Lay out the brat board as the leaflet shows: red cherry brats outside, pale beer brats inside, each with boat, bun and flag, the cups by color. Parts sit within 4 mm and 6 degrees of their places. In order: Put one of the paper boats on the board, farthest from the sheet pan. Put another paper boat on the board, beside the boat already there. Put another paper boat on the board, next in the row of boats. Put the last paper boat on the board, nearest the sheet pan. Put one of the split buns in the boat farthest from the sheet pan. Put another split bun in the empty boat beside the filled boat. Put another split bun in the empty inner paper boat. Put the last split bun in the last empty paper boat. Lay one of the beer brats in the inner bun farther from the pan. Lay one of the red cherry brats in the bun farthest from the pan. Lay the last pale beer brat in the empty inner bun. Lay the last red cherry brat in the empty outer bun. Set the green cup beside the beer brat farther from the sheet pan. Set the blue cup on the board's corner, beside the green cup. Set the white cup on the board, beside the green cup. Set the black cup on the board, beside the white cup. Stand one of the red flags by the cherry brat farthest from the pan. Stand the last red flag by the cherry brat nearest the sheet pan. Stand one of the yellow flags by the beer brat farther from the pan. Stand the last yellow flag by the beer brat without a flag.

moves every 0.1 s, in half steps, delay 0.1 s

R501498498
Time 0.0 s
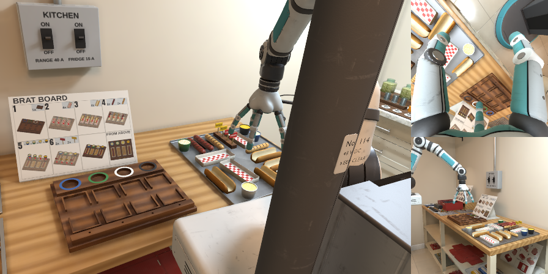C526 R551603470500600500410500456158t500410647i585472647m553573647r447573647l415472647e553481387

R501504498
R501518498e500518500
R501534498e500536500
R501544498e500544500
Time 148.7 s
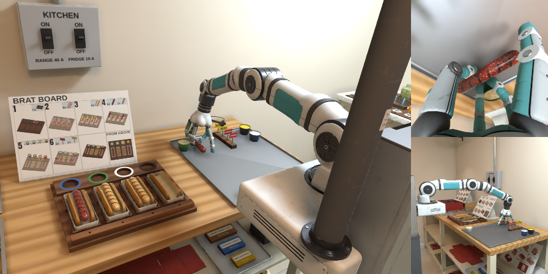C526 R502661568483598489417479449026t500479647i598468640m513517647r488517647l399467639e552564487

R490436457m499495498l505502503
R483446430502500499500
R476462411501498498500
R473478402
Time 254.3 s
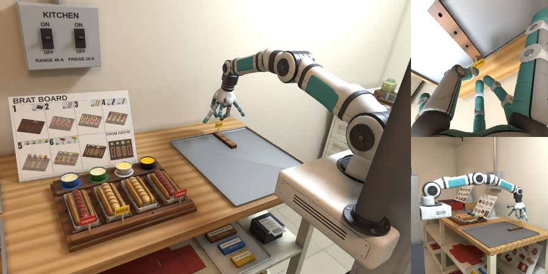C526 R529644601489598516447480583015t500485647i612464630m509513646r491512647l388464629e578555502

R502534499
R501530498
R503524497
hold
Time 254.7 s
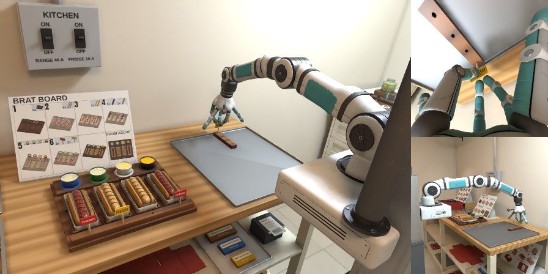C526 R529652601489598516447481583015t500485647i612464630m509513646r491512647l388464629e577560502

hold
R501498498
Rt500502500i501500499m499499500r501498500
Rt500505500m497496500r503496500
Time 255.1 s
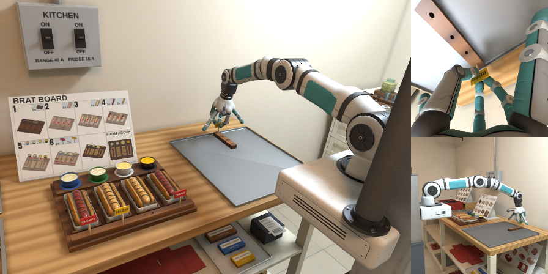C526 R529654601489598516447480583015t500485647i612464630m509513646r491512647l388464629e577561503

Rt500505500r503496500
Rt500505500m497496500r503495500
Rt500505500m497496500r504495500
Rt500505500m496496500r505494502
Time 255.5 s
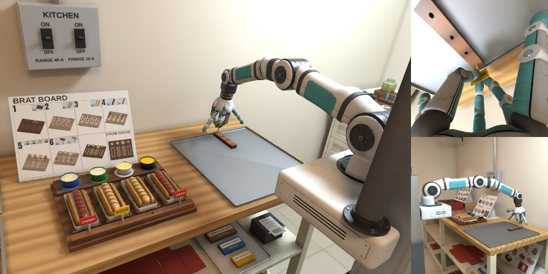C526 R529654601489598516447481583006t500490647i611464631m507509647r493509647l388464629e577561503

Rt500500499m495495501r504496501
Rt500506495i501500499m495494495r505493493l501500501
Rt500512492i498501502m492490491r509488488l506502505
Rt500518489i495501504m490488488r511487485
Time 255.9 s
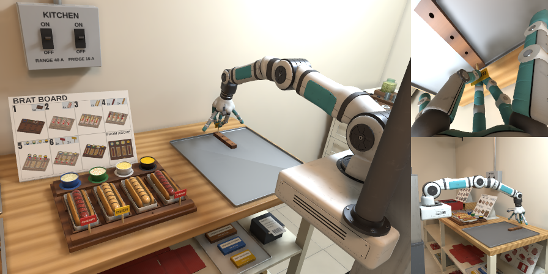C526 R529654601489598516447481583002t500491647i611464631m506507649r494506651l388464629e577561503

Rt500516490i493502505l506502505
Rt500514491i493502505r511486488l506502505
Ri494502505l506502505
Ri494502504l506502504
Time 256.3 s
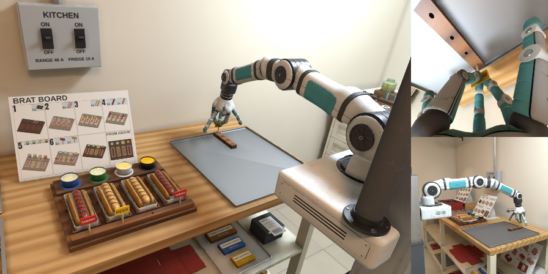C526 R529654601489598516447481583000t500494645i603466637m506508647r494507648l395466635e577561503

Ri494502504l506502504
R504496499i496501502l507502504
R504484499i496501502m491487489r511486489l507502504
R501468498i496501502l506502503
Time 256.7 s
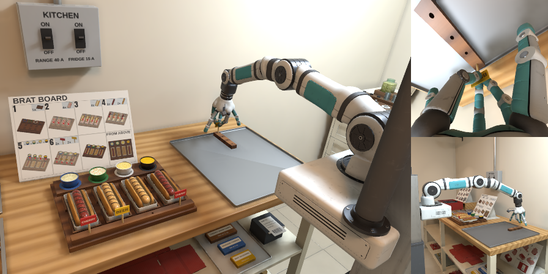C526 R529654601489598516447481583000t500494645i597468641m506508647r494507648l402468641e577561503

R501454498i496502502l505502503
R500446494i496502502l505501502
R493444473
R483446446i497501501m490486490
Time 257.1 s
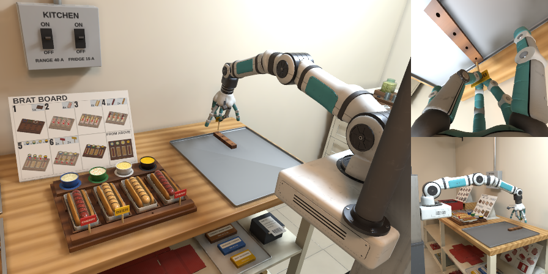C526 R529645601489598517447480583001t500494645i592470644m506508647r494507648l409470644e578555501

R475462422
R470480406
R468492399r510487490
R468496397498502499500
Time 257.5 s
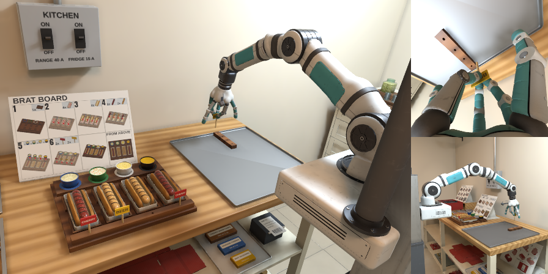C526 R524637586489598517447480583001t500494645i589471645m506508647r494507648l411471645e576535493

R468498399
R466498399
R466498399
R468498399
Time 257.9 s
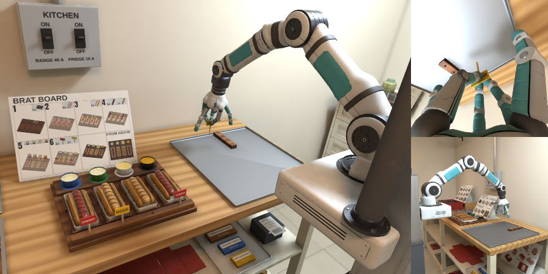C526 R516637563490598516448481583001t500494645i589471645m506508647r494507648l411471645e573522481

R468498399
R468496399
R468496399
R468498399
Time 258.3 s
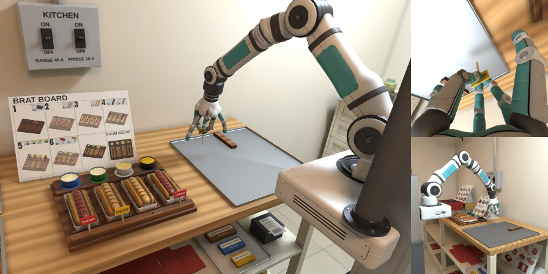C526 R508637541490598516448481583001t500494645i589471645m506508647r494507648l411471645e570514470

R468498399m489486488
R466498399
R466498399
R469498401
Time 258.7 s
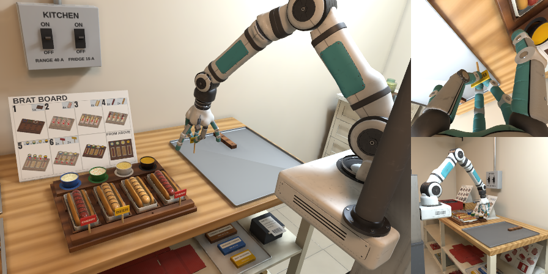C526 R499637516490598516448481583000t500494645i589471645m505508647r494507648l411471645e567508457

R468498399
R468498399
R468498399
R468498399r510488491
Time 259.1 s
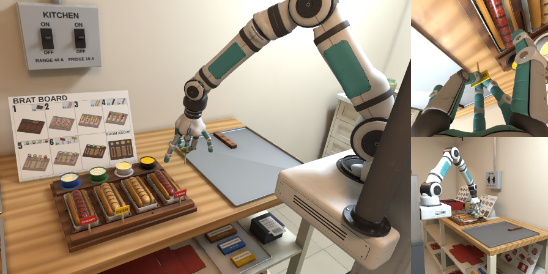C526 R493637496490598516448481583000t500494645i589471645m506508647r494507648l411471645e565506450

R468498399
R469498401500500500500
R466498399
R466498399
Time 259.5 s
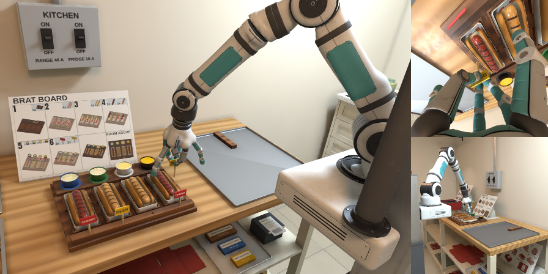C526 R484637471490598517448481583001t500494645i589471645m505508647r494507648l411471645e561505438

R468500399
R469502401498502501500
R471514408
R477526423
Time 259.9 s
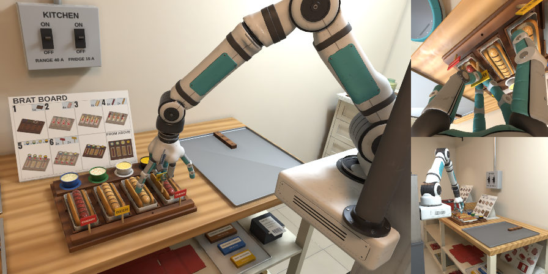C526 R477637452490598517449481584001t500494645i589471645m505508647r494507648l411471645e558506431

R485530452
R494526479
R500514494
hold
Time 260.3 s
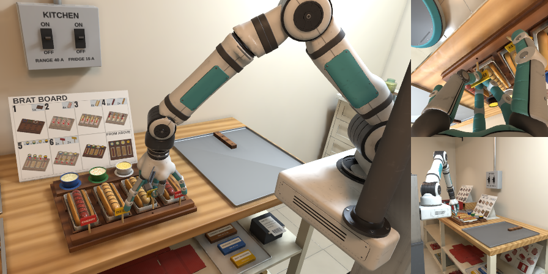C526 R473644440491598516449481584001t500494645i589471645m505508647r494507648l411471645e552511426

R504498499
hold
R502498499
R500500500498498501500t499514491m489485488r509489491
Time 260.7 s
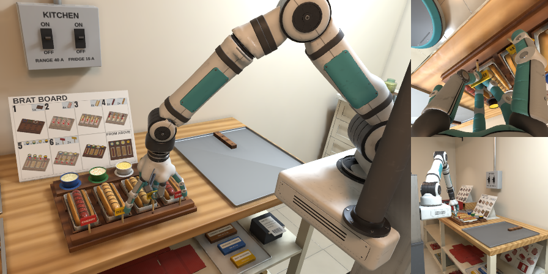C526 R473644440490598516449481584001t500494645i589471645m505508647r494507648l411471645e552511426

R500502500
R502504501498498501500
R502504501496498501500
R502506499
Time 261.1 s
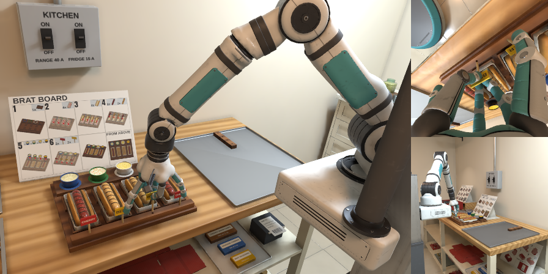C526 R473645440490598515448482583001t500494645i589471645m505508647r494508648l411471645e552511427

R502508499
R504508499
R504506499
R502506499
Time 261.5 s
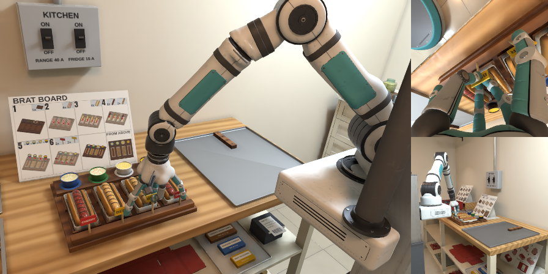C526 R473647440490599513447483583001t500494645i589471645m505508647r494508648l411471645e551512427

R502508499
R502508499
R502508499
R502506499
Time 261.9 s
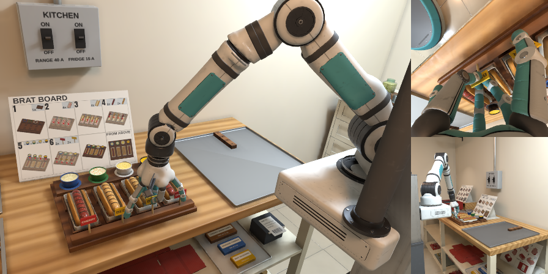C526 R473650440490599513447483583001t500494645i589471645m505508647r494508648l411471645e549514427

R504506499t499510493m491488491r507492494
R504504499t500504498m497496497r502497498
Rt500499500m501500500r500501500
hold
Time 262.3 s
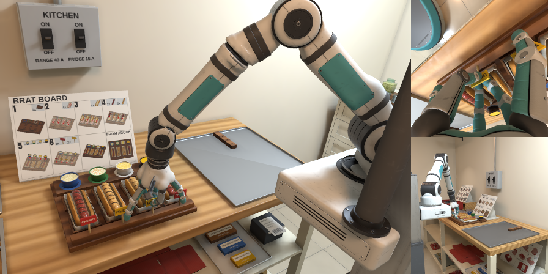C526 R473651440490599513447483583002t500494645i589471645m506509647r493508648l411471645e549514427

Rt500499500m500500499r500500499
Rt500499499m500500499r500500499
Rt500497499m501502499r499502499
Rt500493500i508497496m503504500r497505499l492498496
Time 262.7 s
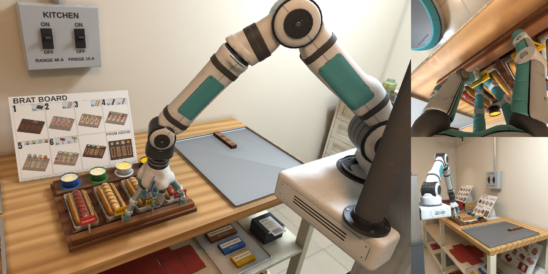C526 R473651440490599513447483583006t500492645i589471645m507510647r492509648l411471645e549514427

Rt500492501i515495491m502503500r498504499l487496493
Rt500495501i516495490l487496492
Rt500498501i514495490r500501500l487496491
Ri510497492l489497492
